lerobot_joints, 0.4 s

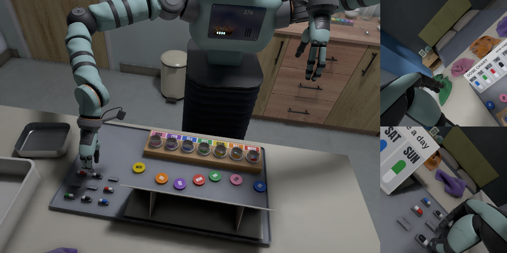R joints 50 78 -57 90 71 -52 60, 561 -427 71, 0 0 -100, 99 -15 0, 11, tips 12 22 104, 13 56 105, 6 36 62. L joints 122 65 -80 113 118 -99 107, 474 106 391, 0 0 -100, -100 0 0, 81, tips 13 10 103, 18 -89 104, 3 -90 105. Torso joints 246. Base. Camera 1042 -196 721, -71 5 -70, 0 100 7
{"right_j1.pos": 49.9, "right_j2.pos": 78.1, "right_j3.pos": -56.7, "right_j4.pos": 90.4, "right_j5.pos": 71.3, "right_j6.pos": -51.7, "right_j7.pos": 60.1, "right_grip.pos": 14, "right_thumb_x.pos": 12.5, "right_thumb_y.pos": 22.3, "right_thumb_z.pos": 104.2, "right_index_x.pos": 12.7, "right_index_y.pos": 56.3, "right_index_z.pos": 105.5, "right_middle_x.pos": 5.5, "right_middle_y.pos": 36.4, "right_middle_z.pos": 62.0, "left_j1.pos": 122.1, "left_j2.pos": 64.7, "left_j3.pos": -79.8, "left_j4.pos": 112.8, "left_j5.pos": 117.7, "left_j6.pos": -99.4, "left_j7.pos": 106.9, "left_grip.pos": 100, "left_thumb_x.pos": 12.7, "left_thumb_y.pos": 10.3, "left_thumb_z.pos": 103.3, "left_index_x.pos": 17.8, "left_index_y.pos": -89.0, "left_index_z.pos": 104.3, "left_middle_x.pos": 3.4, "left_middle_y.pos": -89.5, "left_middle_z.pos": 105.2, "t1.pos": 246.1, "forward.pos": 0.0, "left.pos": 0.0, "turn_left.pos": 0.0}

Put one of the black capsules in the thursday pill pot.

{"right_j1.pos": 49.0, "right_j2.pos": 77.0, "right_j3.pos": -56.9, "right_j4.pos": 89.7, "right_j5.pos": 69.4, "right_j6.pos": -51.0, "right_j7.pos": 61.1, "right_grip.pos": 14, "right_thumb_x.pos": 12.6, "right_thumb_y.pos": 22.1, "right_thumb_z.pos": 104.2, "right_index_x.pos": 12.6, "right_index_y.pos": 56.2, "right_index_z.pos": 104.8, "right_middle_x.pos": 5.5, "right_middle_y.pos": 36.6, "right_middle_z.pos": 61.6, "left_j1.pos": 122.1, "left_j2.pos": 64.6, "left_j3.pos": -79.8, "left_j4.pos": 112.8, "left_j5.pos": 117.7, "left_j6.pos": -99.4, "left_j7.pos": 106.8, "left_grip.pos": 100, "left_thumb_x.pos": 12.7, "left_thumb_y.pos": 10.3, "left_thumb_z.pos": 103.3, "left_index_x.pos": 17.8, "left_index_y.pos": -89.0, "left_index_z.pos": 104.3, "left_middle_x.pos": 3.4, "left_middle_y.pos": -89.5, "left_middle_z.pos": 105.2, "t1.pos": 246.0, "forward.pos": -0.1, "left.pos": -0.1, "turn_left.pos": 0.0}
